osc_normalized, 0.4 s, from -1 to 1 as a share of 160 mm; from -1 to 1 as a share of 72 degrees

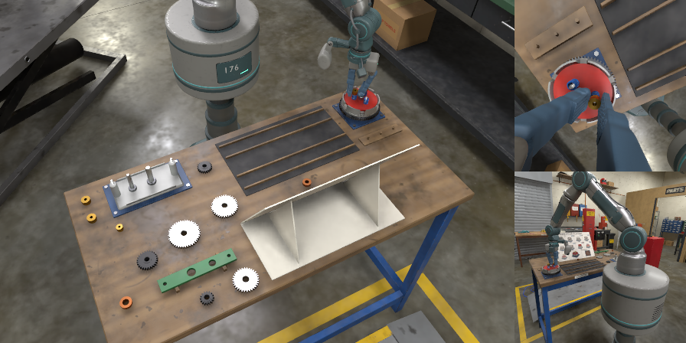R 533 237 85, 0 0 -100, -75 -67 0, 18. Base. Camera 1384 -624 1084, -55 32 -77, 52 86 -1

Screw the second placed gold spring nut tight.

[-0.012, 0.046, -0.001, 0.001, 0.008, -0.664, 1.00, 0.000, 0.000, 0.000]
